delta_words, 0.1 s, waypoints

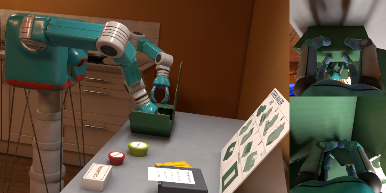R 89 414 1297, 52 85 -8, 48 -37 -80, 4, tips 0 -8 123, 7 0 122, 0 9 123, -7 0 123. L 102 348 1533, -3 92 -38, 80 25 54, 41, tips 0 28 123, 28 0 123, 0 -27 119, -21 0 118. Base. Camera 433, 2 21 98, 100 -9 0

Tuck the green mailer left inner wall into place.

R right 2 down 2 ccw 1 close 4t500509495i488500493m499487493r512500493 L down 20 near 5 tipaway 8 tipright 5 open 5t500499500i501500500m500496507r487500508 B501500500
